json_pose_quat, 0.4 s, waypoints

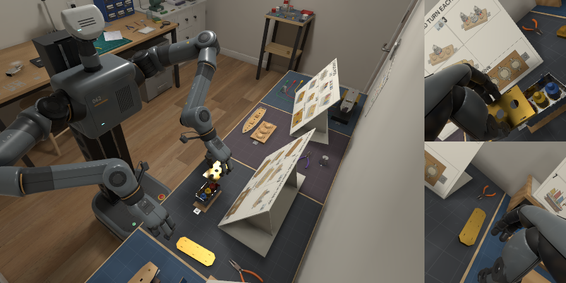R 583 -232 925, 1 -1 -100, 100 3 1, 60, tips 17 9 124, 27 85 125, 6 85 125, -13 40 66. L 593 72 916, 0 0 -100, -100 2 0, 40, tips 17 -17 124, 26 -72 124, 6 -75 124, -13 -42 57. Base. Camera 917 -446 1658, -40 59 -70, 81 59 3
{"right": {"position": [0.583, -0.232, 0.925], "rotation": [0.006, 0.697, 0.717, 0.001], "gripper": 0.060, "thumb": [0.017, 0.009, 0.124], "index": [0.027, 0.085, 0.125], "middle": [0.006, 0.085, 0.125], "ring": [-0.013, 0.040, 0.066]}, "left": {"position": [0.593, 0.072, 0.916], "rotation": [0.000, 0.700, -0.714, 0.003], "gripper": 0.040, "thumb": [0.017, -0.017, 0.124], "index": [0.026, -0.072, 0.124], "middle": [0.006, -0.075, 0.124], "ring": [-0.013, -0.042, 0.057]}, "base": [0.000, 0.000, 0.000]}

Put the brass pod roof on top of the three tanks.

{"left": {"position": [0.593, 0.066, 0.917], "rotation": [0.000, 0.715, -0.699, 0.003], "gripper": 0.025, "thumb": [0.018, -0.032, 0.121], "index": [0.026, -0.067, 0.123], "middle": [0.006, -0.068, 0.122], "ring": [-0.013, -0.042, 0.058]}}
